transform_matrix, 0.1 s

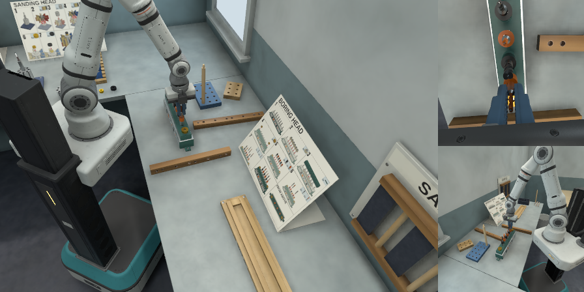R 297 -260 147, 0 0 -100, 68 -73 0, 8. Base. Camera -569 -759 1019, 64 24 -73, 39 -92 4
matrix: 0.733 0.680 -0.002 0.297 0.680 -0.733 0.000 -0.260 -0.001 -0.001 -1.000 0.147; gripper: 0.008
base: 0.000 0.000 0.000

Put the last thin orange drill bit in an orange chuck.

matrix: 0.733 0.680 -0.001 0.297 0.680 -0.733 -0.001 -0.260 -0.001 0.000 -1.000 0.136; gripper: 0.000
